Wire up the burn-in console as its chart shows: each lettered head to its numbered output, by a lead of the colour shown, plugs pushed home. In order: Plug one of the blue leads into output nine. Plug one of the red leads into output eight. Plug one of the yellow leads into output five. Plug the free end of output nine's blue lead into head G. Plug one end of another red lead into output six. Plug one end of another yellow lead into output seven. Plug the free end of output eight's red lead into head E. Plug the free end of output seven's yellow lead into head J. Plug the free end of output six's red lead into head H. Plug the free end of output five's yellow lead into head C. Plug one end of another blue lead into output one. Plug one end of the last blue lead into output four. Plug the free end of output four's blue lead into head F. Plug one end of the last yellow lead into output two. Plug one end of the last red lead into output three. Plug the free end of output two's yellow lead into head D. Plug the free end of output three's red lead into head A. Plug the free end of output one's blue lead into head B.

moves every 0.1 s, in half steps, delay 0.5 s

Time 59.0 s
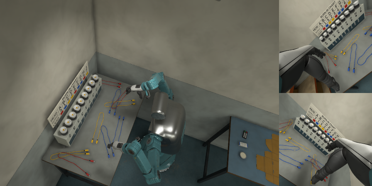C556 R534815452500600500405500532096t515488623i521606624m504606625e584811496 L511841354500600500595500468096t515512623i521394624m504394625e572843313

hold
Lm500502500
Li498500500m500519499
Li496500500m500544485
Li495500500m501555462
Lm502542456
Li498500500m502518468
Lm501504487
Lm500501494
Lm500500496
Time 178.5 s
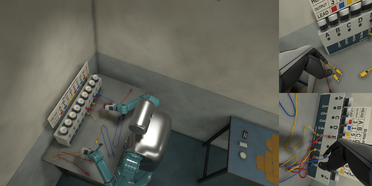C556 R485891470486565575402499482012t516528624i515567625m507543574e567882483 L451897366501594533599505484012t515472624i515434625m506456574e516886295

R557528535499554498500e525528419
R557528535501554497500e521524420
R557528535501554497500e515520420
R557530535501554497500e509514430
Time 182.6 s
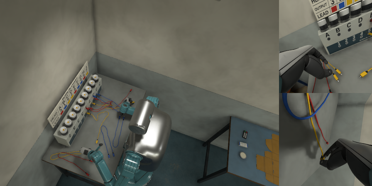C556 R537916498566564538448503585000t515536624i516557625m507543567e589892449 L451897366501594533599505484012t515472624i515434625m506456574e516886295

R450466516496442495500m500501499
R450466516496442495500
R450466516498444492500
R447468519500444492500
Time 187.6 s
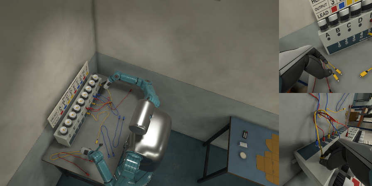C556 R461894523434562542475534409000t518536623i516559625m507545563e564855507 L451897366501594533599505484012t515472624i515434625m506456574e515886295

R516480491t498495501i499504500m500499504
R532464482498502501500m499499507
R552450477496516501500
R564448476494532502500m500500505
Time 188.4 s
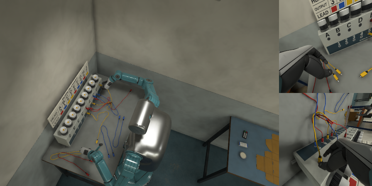C556 R467888521436562545470533411012t516528624i515567625m506543571e572850510 L451897366501594533599505484012t515472624i515434625m506456574e515886295

R534516500493528504500
R534516502493526504500
R545522505493534504500
R554528510494546506500
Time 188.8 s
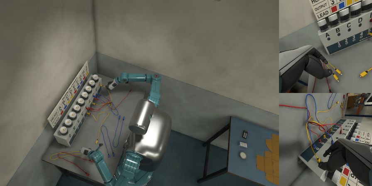C556 R480884519449562559445529422012t515528624i515567625m507543573e586830514 L451897366501594533599505484012t515472624i515434625m506456574e516886295

R559532513495554510500
R561534514495556512500
R561534514497556511500
R561534514497556511500
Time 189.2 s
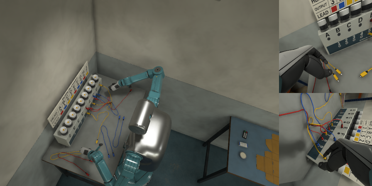C556 R489888520462564567427524436013t515528624i515566625m507544574e586815514 L451897366501594533599505484012t515472624i515434625m506456574e516886295

R563536514499556511500
R563538514499556511500
R562538516501554510500
R560538519501554510500
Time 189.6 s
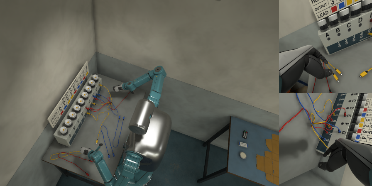C556 R501894523482564575408517464013t515528624i515566625m507544574e587816514 L451897366501594533599505484012t515472624i515434625m506456574e516886295

R558538517503554510500
R553538517504550507500
R542534514504538505500
R529528512501524504500
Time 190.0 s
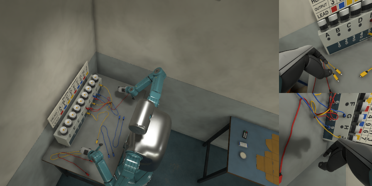C556 R515902526507565576400508502013t515528624i515566625m507544574e587824514 L451897366501594533599505484012t515472624i515434625m506456574e516886295

R518520509501512502500
R510512505
R503506503
hold
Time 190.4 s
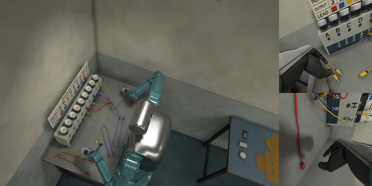C556 R528910529530564570408502538013t515528624i515566625m507544574e587833513 L451897366501594533599505484012t515472624i515434625m506456574e516886295

hold
R505520509
R510540518
R514552523
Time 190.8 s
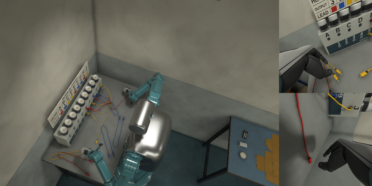C556 R531913531535565568411500545013t515528624i515566625m507544574e587835512 L451897366501594533599505484012t515472624i515434625m506456574e516886295

R512554524t500503500i500497500
R510546520t500505500i501495500
R509534514i501495500
R504518507t500504500i501495500
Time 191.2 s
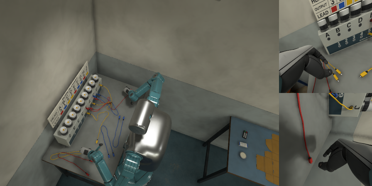C556 R532918533535564568411500545013t515528624i515566625m507544574e587837512 L451897366501594533599505484012t515472624i515434625m506456574e516886295

Rt499504500i500495500
Rt499504500i500495500
Rt500502500
Rt501510497i501490496m500500499
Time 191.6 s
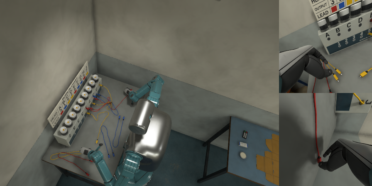C556 R534926537535564568411500545008t515531624i516563626m507544574e588843510 L451897366501594533599505484012t515472624i515434625m506456574e516886295

Rt503520492i504480491m500500497
Rt503528487i505473486
R500500500502500499500t503527488m500500497
R498490501m500500497
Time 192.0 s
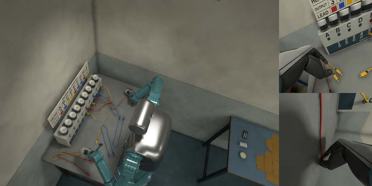C556 R534928537535565568411500545003t515534625i516559626m507544574e588843510 L451897366501594533599505484012t515472624i515434625m506456574e516886295

R498468501500498500500t505526489m500500497
R489444497499488498500m500500497
R477434488498472494500
R461434483498460492500m500500497
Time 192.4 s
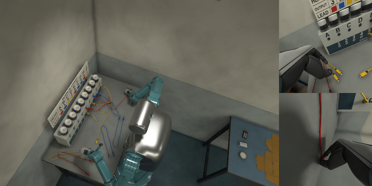C556 R534928537535564568411500545000t515536624i518557625m507544571e588843510 L451897366501594533599505484012t515472624i515434625m506456574e516886295

R449440478497454490500
R442446474499452490500
R439450473499452490500m500501497
R437454472499452490500
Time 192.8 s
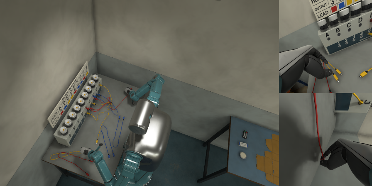C556 R532918536529564571407502536000t514536624i517557625m507544567e588833512 L451897366501594533599505484012t515472624i515434625m506456574e516886295

R436456470500452492500
R435458468501452491500
R435460466503452491500t506527488i504474487
R435464466503452491500
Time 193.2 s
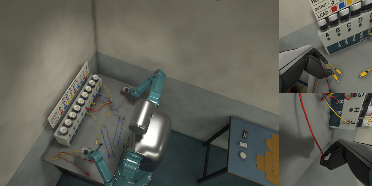C556 R520906532508563577400509503000t514536624i517557625m507544564e588821514 L451897366501595533599505484012t515472624i515434625m506456574e516886295

R434468464503452491500
R435472460503450491500
R436476455504450492500
R435482453506452494500
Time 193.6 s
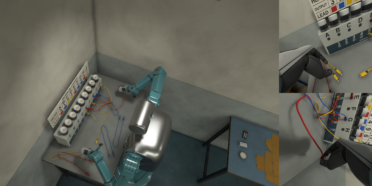C556 R507898526489563577405515473000t514536624i517557625m507545563e587816514 L451897366501595533599505484012t515472624i515434625m506456574e516886295

R437488453508452493500
R435496453508450493500
R431506455507450496500
R430516465507452496500
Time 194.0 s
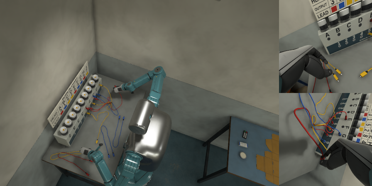C556 R492892517467562571421523443000t515536624i516557625m507545563e586820514 L451897366501595533599505484012t515472624i515434625m506456574e516886295

R432522484509456495500
R439522498508466498500
R451516505504480499500
R468510506
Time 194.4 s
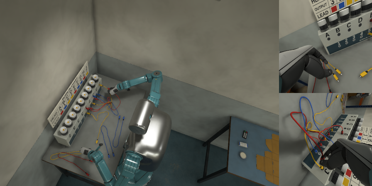C556 R478890507447561559446529421000t515536624i516557625m507545563e581837513 L451897366501595533599505484012t515472624i515434625m506456574e516886295

R483504505
R492502502
R497500503
hold
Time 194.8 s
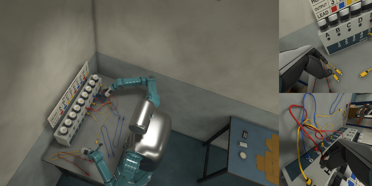C556 R463894504434560545471534411000t516536624i516557625m507545563e570848511 L451897366501595533599505484012t515472624i515434625m506456574e516886295

hold
hold
R500500500t505531485i506470485
R499500503499500498500t506532484i507469484
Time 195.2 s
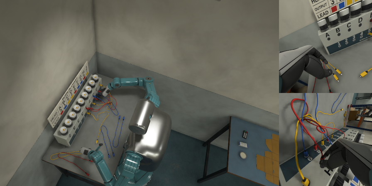C556 R460895504434560544472535411000t516536624i516557625m507545563e567849510 L451897366501595533599505484012t515472624i515434625m506456574e516886295

R493498504
R489500504i507469483
R488500502i507468483
R489500504t504531485
R488498508
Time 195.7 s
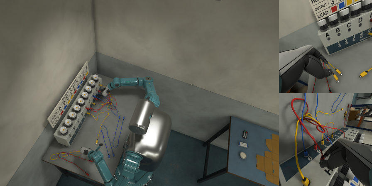C556 R460895505434561544472535411000t516536624i516557625m507545562e567849510 L451897366501594533599505484012t515472624i515434625m506456574e516886295

R487496511
R483494514
R482492516
R481494519
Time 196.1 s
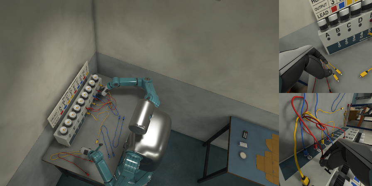C556 R458895505434561544472535410000t517537624i516558625m507545562e564850509 L451897366501595533599505484012t515472624i515434625m506456574e516886295

R480498517
R482502516t501531485
hold
R488502514
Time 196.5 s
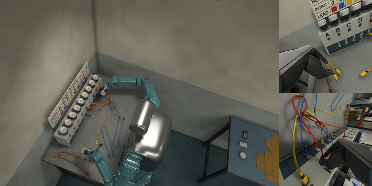C556 R456894506435562543473534410000t519537624i516558625m507545562e563851509 L451897366500594533599505484012t515472624i515434625m506456574e516886295

hold
hold
R494500506t500516494i503482493 L487496504494498500500
R500500500500500500500t501500500i500499500 L477492505484494501500
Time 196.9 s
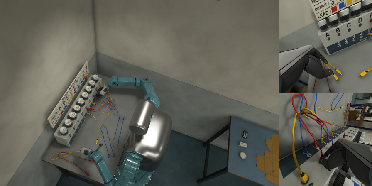C556 R455894507434562543473534410000t519537624i516558625m507545562e561851508 L451897366500594533599505484012t515472624i515434625m506456574e516886295

R500500500t500499500i500501500 L471494509471490503500
Rt500499500i500502500 L474500510459486502500
Rt500499499i500502499 L474504512451482503500
Rt500498500i500502500 L475508514448480502500
Rt498493500i499507500m500499504 L475510514448480500500
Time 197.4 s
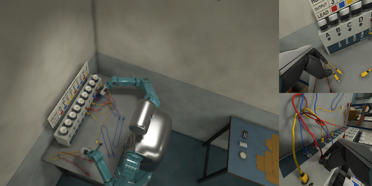C556 R456894506434562543473534410001t519536624i516558626m507545562e562851509 L449896366500596528599504486012t515472624i515434625m506456574e512886297

R501498497t497493500i499506500 L475510514447482498500e453484584
R512486492t497495500i500503500m500499508 L474510512451484497500e501506611
R523472486m500500505 L478514511453484496500e529514619
R535456477492504500500 L482520510451484492500e524502610
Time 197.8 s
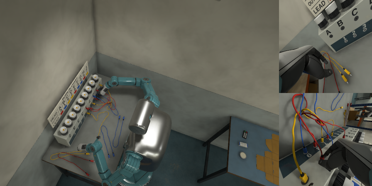C556 R455894507434562543473534410005t519533624i516562625m507545563e562851509 L443898367497600491600503499012t515472624i515434625m506456574e499885311

R540442467481510500500t499500501m499500502 L478520509450484493500e504484593
R537438457470518499500m499500502 L477520507451484490500e493474578
R529446451461522497500t499500500m500500502 L479522507455486491500e485468566
R517458447456522499500m500500502 L483522505466490492500
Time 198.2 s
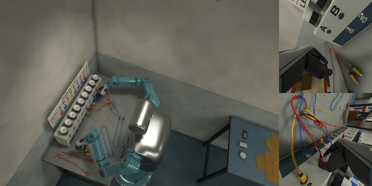C556 R459890505434562543473534410013t516527624i515566626m507544570e564849510 L438900368503590456599501510012t515472624i515434625m506456574e496885333

R509466441454522502500m500500502 L484520503478494496500
R500472435453522504500m500500502 L489516499489498499500e485488507
R494474435454522506500 L494512495e489496493
R486476435452520509500 Le493500492
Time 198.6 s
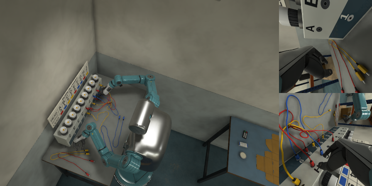C556 R465880496439570538462517409013t515527625i516566626m506544572e571843512 L435903369515572432598500521012t515472624i515434625m506456574e495880350

R482478435453518511500 L497502499502500499500
R476480436454516512500
R469482436454516514500 L500500500
R467486441457514518500
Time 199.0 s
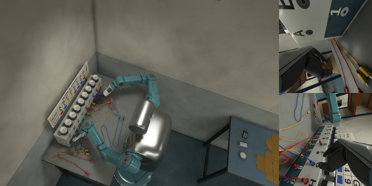C556 R466873481442579521446483417013t515527624i516566626m506544574e573843512 L433906368518564425597500523012t515472624i515434625m506456574e492877353

R467490448462512518500
R472498458473510515500
R478504469484506509500
R484508482493502504500
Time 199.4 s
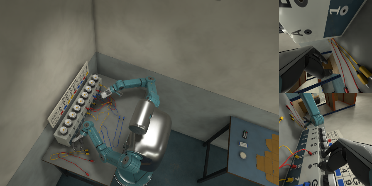C556 R461870469438578504441456433013t515527624i516566626m506544574e571852509 L432906369518564425597500523012t515472624i515434625m506456574e491876353

R491508492
R495506497
hold
hold
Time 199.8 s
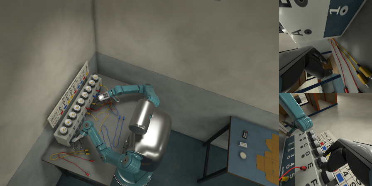C556 R455868459430571493442437448013t515527624i516566626m506544574e567865500 L432906368518564425597500523012t515472624i515434625m506456574e492876353

hold
B496499494
B488498480
B478497463
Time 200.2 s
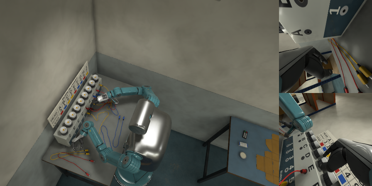C556 R453870458430571492442437449013t515527624i516566626m506544574e566867499 L432906368518564425597500523012t515472624i515434625m506456574e492876353

B469497449
B462496440
L502500499 B460496435
B461496436
R500500500 B465497442
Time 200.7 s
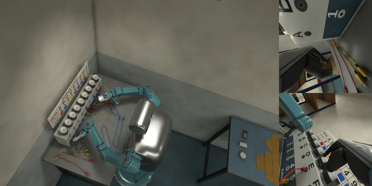C556 R459870462429571495440437451013t515527624i516566626m506544574e578867498 L435906373515564425598500520012t515472624i515434625m506456574e495876356

B471497453
B481498468
B491499485
hold
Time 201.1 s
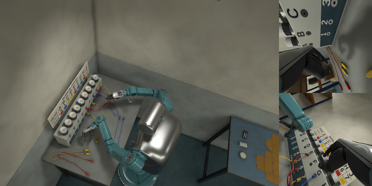C556 R493870476430570508432437463013t515527624i516566626m506544574e617867489 L453906393501564423600500501012t515472624i515434625m506456574e508876366

hold
hold
hold
hold
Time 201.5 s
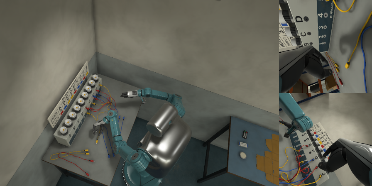C556 R517869481431570517428436472013t515527624i516566626m506544574e637867481 L467906405491564424599500488012t515472624i515434625m506456574e517876370

hold
L500518493e497504492
L499540486e491506485
L499560478500498500500e487508477
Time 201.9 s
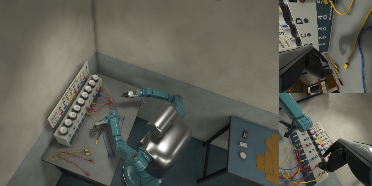C556 R517870482431571517428437472013t515527624i516566626m506544574e636867481 L466906405491564424599500488012t515472624i515434625m506456574e516877369

L496570475e486508478
L496568475e490508480
L499558478t500498500i500503500e498506484
L499546483502498499500t500496500i500505500e503506490
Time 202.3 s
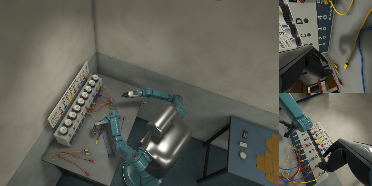C556 R517869482431570517428437472013t515527624i516566626m506544574e637867481 L466910403491564424599500488012t515472624i515434625m506456574e515877368

L499532486t500496500
L500516493t500496500i500505500
Lt500496500i501505500
L500500500i501505500
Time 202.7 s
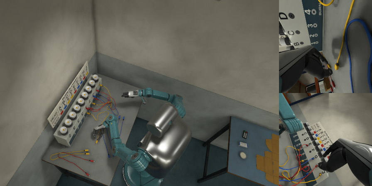C556 R517869482431571517428437472013t515527624i516566626m506544574e637867481 L466924398492564424599500489011t515472624i515435625m506456574e514879364

Lt500496500
Lt501492497i502510496m500500499
Lt502481493i503519492m500500497
Lt503473488i505527486
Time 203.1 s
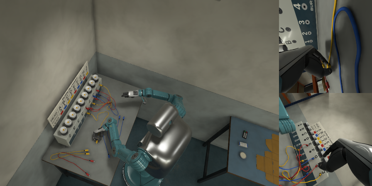C556 R517870482431571517428437472013t515527624i516566626m506544574e637867481 L466928397493564424600500490005t515468624i515440626m506456574e514879363

Li504525488m500500497
L500490500500502500500i505526488m500500497
L498470501498504501500m500500497
L497452502498512501500i504526487m500500497
